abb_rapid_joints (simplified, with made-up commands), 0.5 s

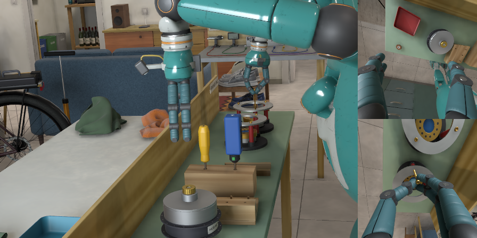R joints 72 124 -88 106 111 -59 -13, 292 -591 165, 14 0 -99, 98 12 14, 0, tips 0 -8 145, 12 6 147, -12 2 146. L joints 106 83 -81 82 -73 101 -67, 477 402 330, -1 0 -100, 0 -100 0, 126, tips 0 75 145, 12 -74 147, -12 -74 147. Torso joints 480. Base. Camera 385 1495 637, 9 -96 -26, -100 -7 -7
T_ROB_R: MoveAbsJ [72.4,123.6,-87.9,105.7,110.5,-58.7,-12.9], v10, fine, tool0;
T_ROB_R: g_MoveTo 0.0;
T_ROB_R: Set_thumb [0.0,-7.6,145.1];
T_ROB_R: Set_index [11.5,6.3,146.8];
T_ROB_R: Set_middle [-11.5,2.4,146.0];
T_ROB_L: MoveAbsJ [106.4,83.1,-81.0,82.4,-72.6,100.6,-66.6], v10, fine, tool0;
T_ROB_L: g_MoveTo 126.1;
T_ROB_L: Set_thumb [0.0,75.1,145.4];
T_ROB_L: Set_index [11.5,-74.0,146.6];
T_ROB_L: Set_middle [-11.5,-74.0,146.6];
Set_torso [480.1];
Set_base [0.0,0.0,0.0];

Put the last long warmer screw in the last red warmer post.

T_ROB_R: MoveAbsJ [71.9,123.4,-88.5,105.9,110.3,-57.6,-12.8], v20, fine, tool0;
T_ROB_R: Set_thumb [0.0,-4.9,144.1];
T_ROB_R: Set_index [11.5,4.2,145.8];
T_ROB_R: Set_middle [-11.5,1.5,145.7];
